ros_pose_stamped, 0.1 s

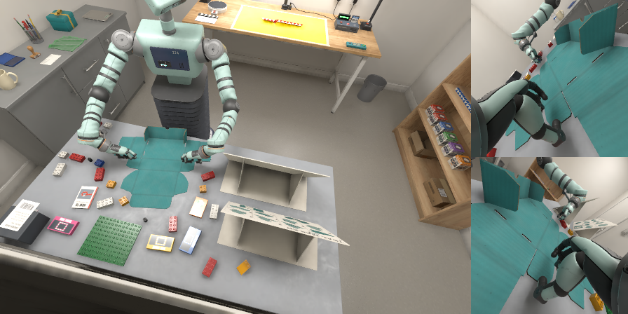R 588 -149 826, 2 17 -99, 9 98 17, 28, tips 13 11 90, 13 67 92, 5 37 62. L 582 161 826, 2 -17 -99, -12 98 -17, 29, tips 13 -11 91, 13 -68 91, 5 -37 63. Base. Camera 1166 348 1741, -57 3 -82, -5 100 7
right_pose: {position: {x: 0.5877, y: -0.1488, z: 0.8255}, orientation: {x: 0.045, y: 0.995, z: 0.086, w: 0.005}}
right_gripper: {position: 0.0282}
right_thumb: {thumb_x: 0.0130, thumb_y: 0.0111, thumb_z: 0.0905}
right_index: {index_x: 0.0131, index_y: 0.0673, index_z: 0.0916}
right_middle: {middle_x: 0.0050, middle_y: 0.0366, middle_z: 0.0625}
left_pose: {position: {x: 0.5823, y: 0.1611, z: 0.8261}, orientation: {x: -0.062, y: 0.994, z: -0.085, w: 0.005}}
left_gripper: {position: 0.0286}
left_thumb: {thumb_x: 0.0130, thumb_y: -0.0110, thumb_z: 0.0908}
left_index: {index_x: 0.0132, index_y: -0.0679, index_z: 0.0914}
left_middle: {middle_x: 0.0053, middle_y: -0.0365, middle_z: 0.0627}
base: {forward: 0.0000, left: 0.0000, turn_left: 0.000}

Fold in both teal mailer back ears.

right_pose: {position: {x: 0.5879, y: -0.1487, z: 0.8216}, orientation: {x: 0.045, y: 0.995, z: 0.086, w: 0.005}}
right_gripper: {position: 0.0283}
right_thumb: {thumb_x: 0.0129, thumb_y: 0.0109, thumb_z: 0.0904}
right_index: {index_x: 0.0134, index_y: 0.0672, index_z: 0.0911}
right_middle: {middle_x: 0.0050, middle_y: 0.0373, middle_z: 0.0618}
left_pose: {position: {x: 0.5823, y: 0.1608, z: 0.8221}, orientation: {x: -0.062, y: 0.994, z: -0.085, w: 0.004}}
left_thumb: {thumb_x: 0.0128, thumb_y: -0.0113, thumb_z: 0.0909}
left_middle: {middle_x: 0.0058, middle_y: -0.0365, middle_z: 0.0623}
base: {forward: 0.0000, left: 0.0001, turn_left: 0.000}
